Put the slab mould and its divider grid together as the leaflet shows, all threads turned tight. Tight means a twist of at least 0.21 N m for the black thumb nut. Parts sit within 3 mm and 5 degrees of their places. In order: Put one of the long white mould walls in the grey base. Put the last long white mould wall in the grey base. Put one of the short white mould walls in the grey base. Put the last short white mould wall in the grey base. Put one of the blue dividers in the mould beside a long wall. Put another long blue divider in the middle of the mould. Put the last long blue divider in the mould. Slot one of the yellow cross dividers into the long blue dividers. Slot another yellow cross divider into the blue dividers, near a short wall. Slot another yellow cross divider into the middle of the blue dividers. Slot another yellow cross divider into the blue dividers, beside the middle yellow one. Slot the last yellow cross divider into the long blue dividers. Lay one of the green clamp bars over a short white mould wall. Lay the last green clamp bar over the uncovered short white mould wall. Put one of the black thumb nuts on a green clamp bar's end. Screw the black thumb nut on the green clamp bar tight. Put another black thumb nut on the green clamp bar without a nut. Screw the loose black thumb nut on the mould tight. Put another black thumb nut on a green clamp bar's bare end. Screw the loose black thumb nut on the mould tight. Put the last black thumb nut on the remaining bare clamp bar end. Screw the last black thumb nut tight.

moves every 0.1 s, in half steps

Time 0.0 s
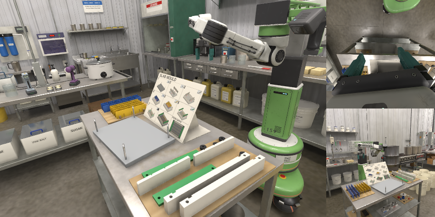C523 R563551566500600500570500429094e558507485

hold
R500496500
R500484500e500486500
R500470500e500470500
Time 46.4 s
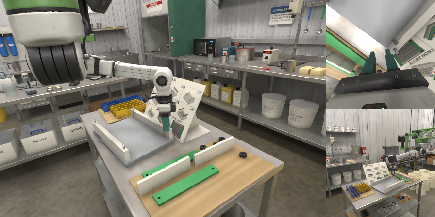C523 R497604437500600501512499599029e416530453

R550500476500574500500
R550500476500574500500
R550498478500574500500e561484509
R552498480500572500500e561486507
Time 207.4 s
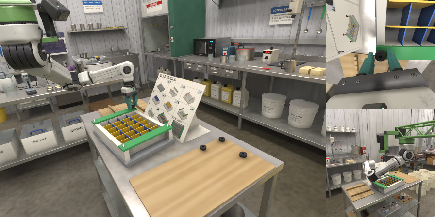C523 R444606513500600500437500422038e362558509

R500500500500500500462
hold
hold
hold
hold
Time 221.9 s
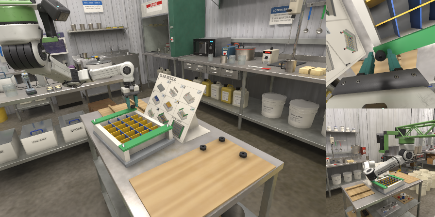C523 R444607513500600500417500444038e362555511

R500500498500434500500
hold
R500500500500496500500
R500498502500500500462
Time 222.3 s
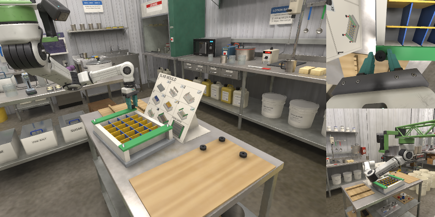C523 R444607513500600500437500422038e362558509

hold
hold
hold
hold
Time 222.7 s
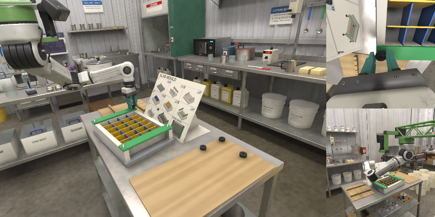C523 R444607513500600500437500422032e362558509

hold
hold
hold
R500500500500508500500
R500500500500546500500e497478512
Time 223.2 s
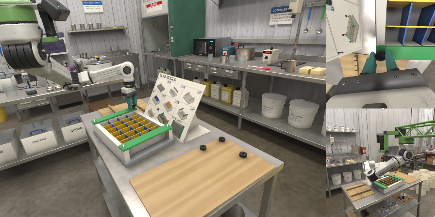C523 R444607513500600500437500423028e362558509

R500500500500586500500
R500500500500606500500
R500500500500612500500e498464518
R500500500500612498500
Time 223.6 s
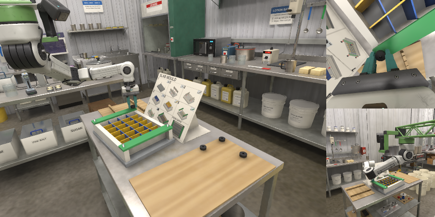C523 R444607513500600500401500484028e362551513

R500500500500612498500e497462516
R500500500500612500500
R498500500500612500500
R498500500500612500500e499470512
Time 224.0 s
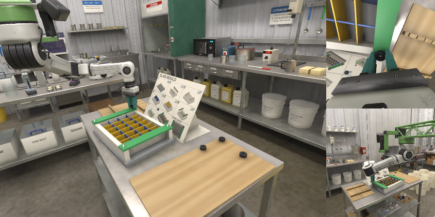C523 R445607513500600500421500561028e362544516

R498500500500612500500
R498500500500612500500
R498500500500612500500e501470510
R498500500500612500500
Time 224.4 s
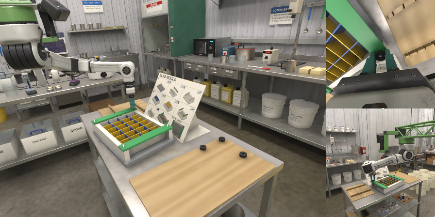C523 R445607513500600500491500600028e363538518

R498500500500612500500
R498500500500612500500e500476506
R498500500500612500500
R498500500500612500500
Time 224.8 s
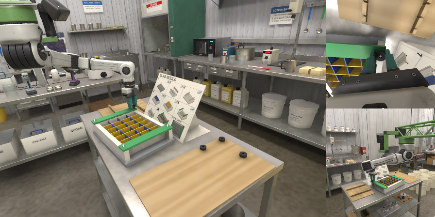C523 R445607513500600500566500575028e363533519

R498500500500612500500e504476506
R498500502500612500500
R498500502500612502500
R498500502500610502500e504482504
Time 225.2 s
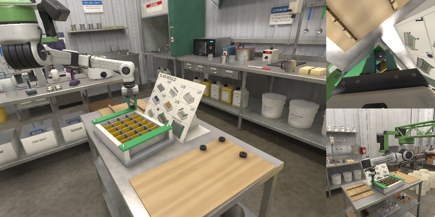C523 R445607513500600500599500513028e364529520

R498500502500610500500
R498500502500612500500e506482503
R498500502500606500500
R500500502500568500500
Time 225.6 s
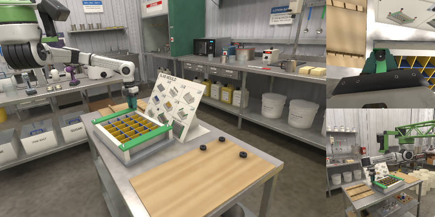C523 R444607513500600500572500431028e365525521

hold
R500500502502508500500
hold
hold
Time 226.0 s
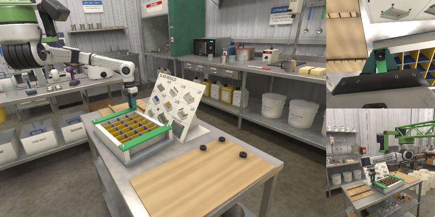C523 R444607513500600500564500423028e365525521

R500500502500502500516
hold
hold
hold
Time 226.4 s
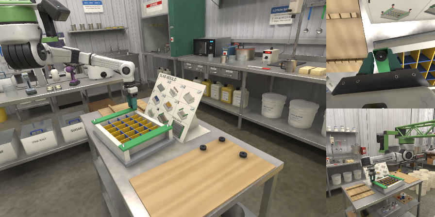C523 R444607513500600500564500423044e365525521

hold
hold
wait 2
R500482498e498498500
R500466498e490504499
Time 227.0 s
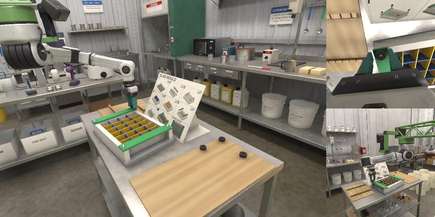C523 R444605513500600500563500423044e365525521

R498456500e488500499
R498456500
R500464500
R500476500e498498500
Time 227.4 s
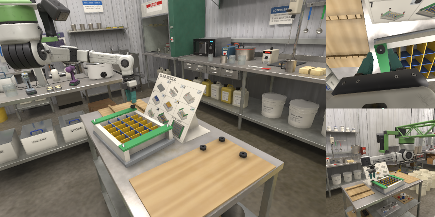C523 R444597513500600500563500423044e363523521

R500488500e498504500
Re502502500
hold
hold
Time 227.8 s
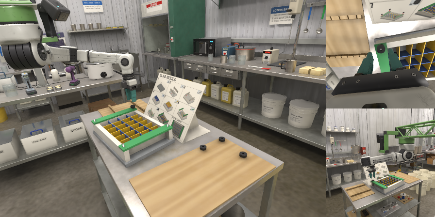C523 R444595513500600500563500423044e363524521

R500500498
Re498512498
Re496524496
Re496528494
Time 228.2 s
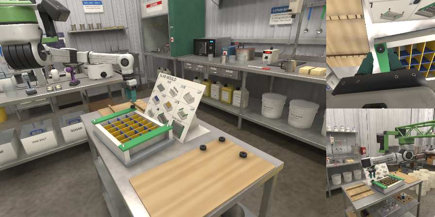C523 R444596513500600500563500423044e363526521

hold
hold
hold
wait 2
B500497500
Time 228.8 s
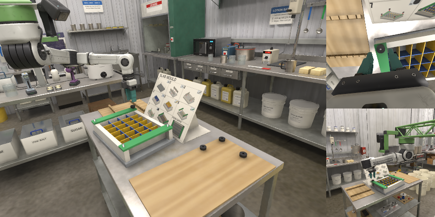C523 R444596513500600500563500423044e362528520

B501491500
B502483500
B503474500
B504466500
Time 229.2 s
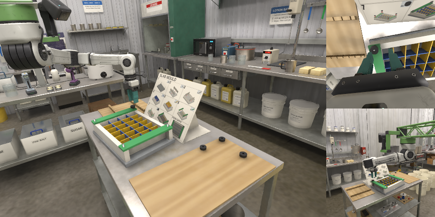C523 R449596507500600500563499423044e367528514

B505459500
B506453500
B506447500
B507442500
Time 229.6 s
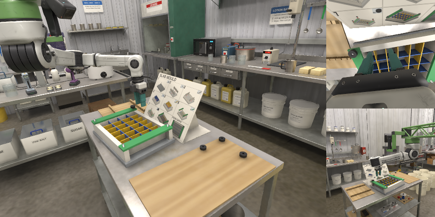C523 R462596491500600500563500423044e380528498

B507437500
B507434500
B508433499
B508432499
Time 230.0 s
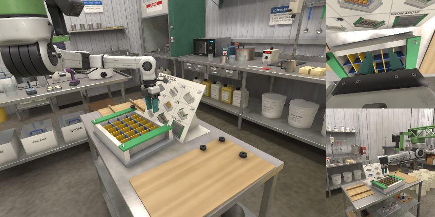C523 R481596468500600500563500423044e399528476

B508432500
B508434500
B508437500
B507440500
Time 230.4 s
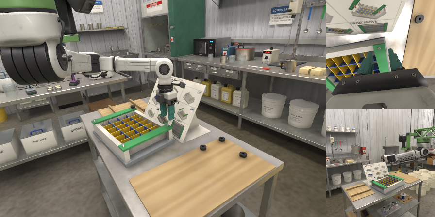C523 R498596448500600500563500423044e418528453

B506444500
B506450500
B505457500
B504464500
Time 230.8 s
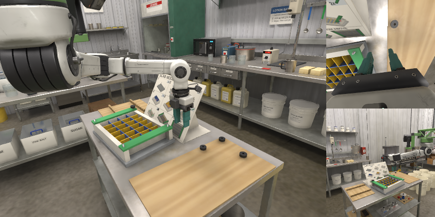C523 R513596429500600500563500423044e432528435

B504471500
B503479500
B501488499
hold
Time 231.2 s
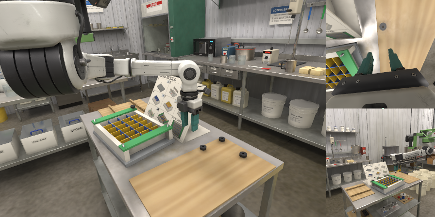C523 R520596420500600500563500422044e438528427

hold
hold
hold
R514508497500488500504
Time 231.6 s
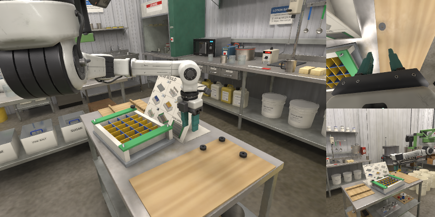C523 R520596419500600500563500422044e438528427

R530516494500474500500
R549526490500460500500
R563534489500448500500
R573540486500438500500
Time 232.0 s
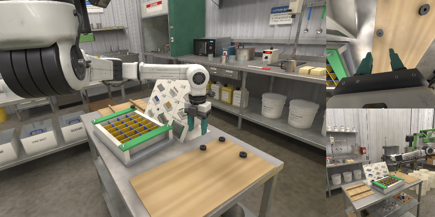C523 R530601418500600499582500443048e448533426

R577540484500434500500
R577536484502434500500e579526481
R579534483502434500500e579520479
R579532483502434500500e578518475
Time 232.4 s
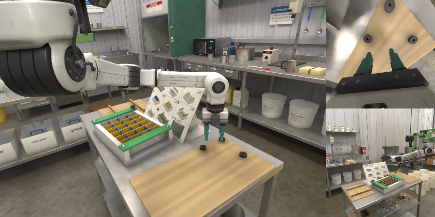C523 R546609415500600500599500488048e465539423

R579528483500434500500
R579524485500434498500
R577524486500434498500
R571518486502440500500
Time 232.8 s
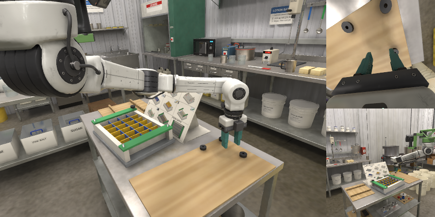C523 R563615412500600499593500536048e481543415

R561512487502448500500
R545506490502462498500
R528502494500476498500
R514498497500488500500
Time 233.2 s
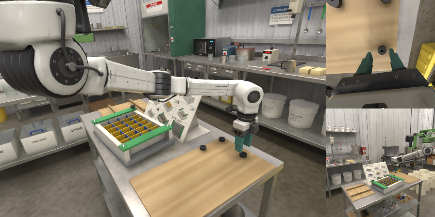C523 R573617409500600500579500561048e491544410

R504500500500496500500
hold
hold
hold
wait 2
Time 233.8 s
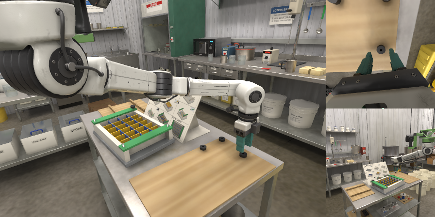C523 R574617409500600500578500563048e492544409

R500510500500498500500
R500524500500494500500
R502538500500494500500
R502540502502496500500e507514487
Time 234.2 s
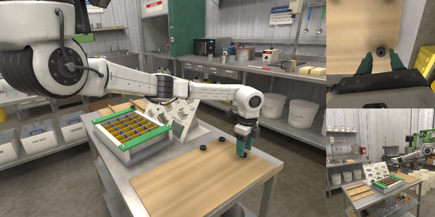C523 R574621409500600499576500565048e493546408

R500534500e505508492
R498522500500498500500
R500510500
hold
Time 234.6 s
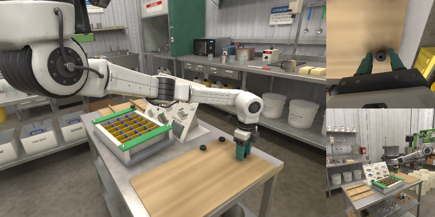C523 R574627410500600500575500566048e494548406

hold
R500498500500500500460
R500498500500500500460
R500498500500500500460
hold
R500500500500500500460
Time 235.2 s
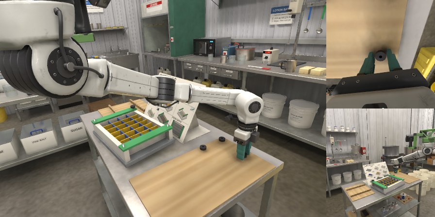C523 R574627410500600500575500566032e494548406

R500500500500500500463
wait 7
R500500498
hold
hold
hold
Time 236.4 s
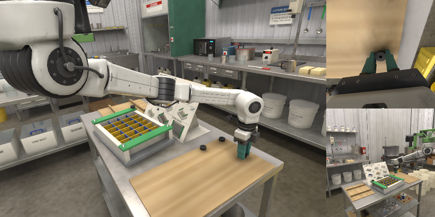C523 R574627409500600500575500566029e494548406

R500480500
R498456500500498500500
R488430501500488500500
R472416500500476500500
